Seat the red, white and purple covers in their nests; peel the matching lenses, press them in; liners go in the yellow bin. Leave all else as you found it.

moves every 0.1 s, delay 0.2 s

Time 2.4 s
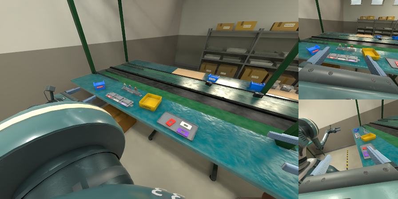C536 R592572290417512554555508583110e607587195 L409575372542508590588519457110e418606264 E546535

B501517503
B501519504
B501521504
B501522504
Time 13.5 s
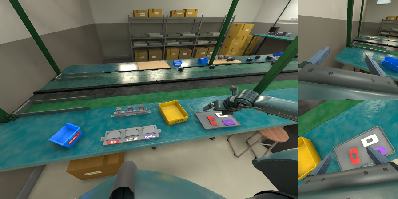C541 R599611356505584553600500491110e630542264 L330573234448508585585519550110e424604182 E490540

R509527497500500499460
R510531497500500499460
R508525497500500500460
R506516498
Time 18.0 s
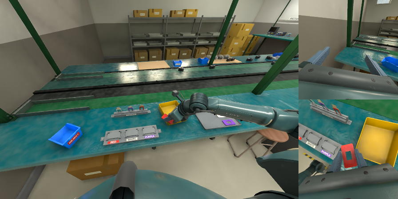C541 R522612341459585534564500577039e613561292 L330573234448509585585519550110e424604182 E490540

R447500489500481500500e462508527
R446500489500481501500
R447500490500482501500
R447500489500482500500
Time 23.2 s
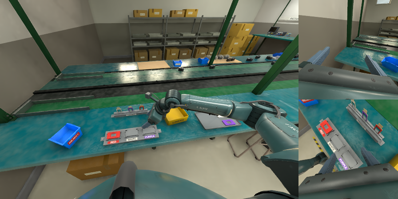C541 R494612337448584515527500596078e595566306 L330573234448508585585519549110e424604182 E490540

R554501513500514500500
R554500513500514500500
R554500513500515501500
R555500514500515500500
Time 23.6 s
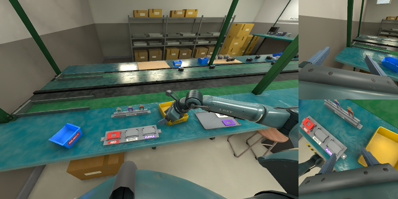C541 R518612342452584526548500588078e611561294 L330574234448508585585519549110e424604182 E490540

R555500514500514500500
R555501513500514500500
R555500513501515500500
R555500513501515500500
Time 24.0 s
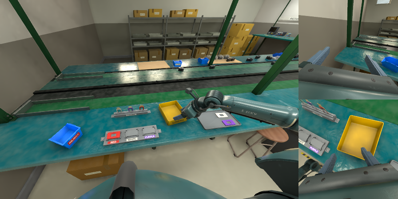C541 R545612349459583537568500574078e622555281 L330574234448508585585519549110e424604182 E490540

R555500513500515500500
R555501513500515500500
R555502513500514500500
R555505512500514500500
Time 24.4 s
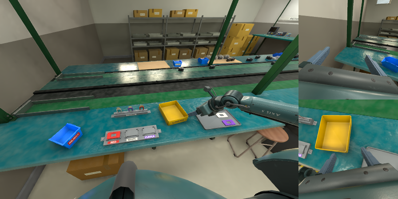C541 R569612355469583546583500556078e627548271 L330574234448508585585519550110e424604182 E490540

R555508512500514500500
R554512512501515500500
R553516512501514500500
R552519512500514500500
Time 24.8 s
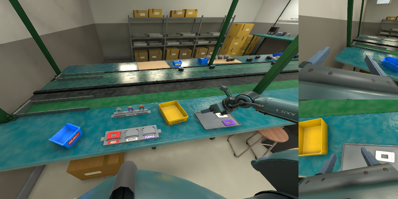C541 R593614360479583552593500538078e629544265 L330574234448508585585519550110e424604182 E490540

R549519511500513500500
R545518510501512500500
R538515507500510499500
R525510505500507499500
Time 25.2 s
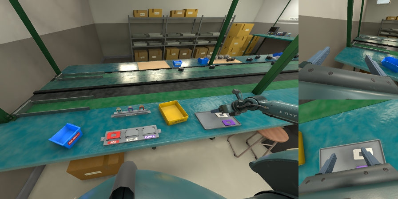C541 R614622365489582556598501518078e629546266 L330574234448508585585519549110e424604182 E490540

R513505503500504500500
R505502501
hold
R500500500
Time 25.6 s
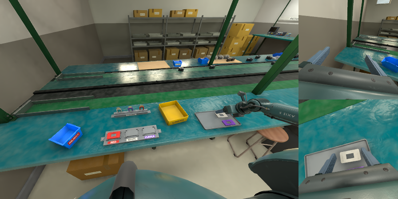C541 R624626367494582556600500509078e628548268 L330574234448508585585519550110e424604182 E490540

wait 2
R500506499
R500511499500501500500
R500513499
R501510500
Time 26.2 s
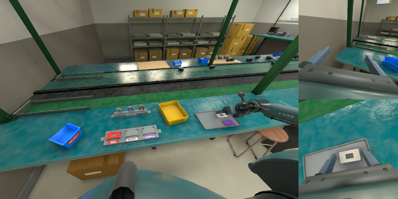C541 R624627367495582557600500509078e628548268 L330574234448508585585519550110e424604182 E490540

R501505500
R500502500
hold
hold
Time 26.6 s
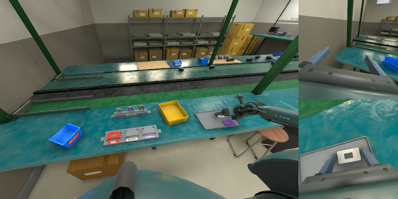C541 R624631366495582557600500509078e627550269 L330574234448508585585519550110e424604182 E490540

hold
R500500500500500500495
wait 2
R500500500500500500495
hold
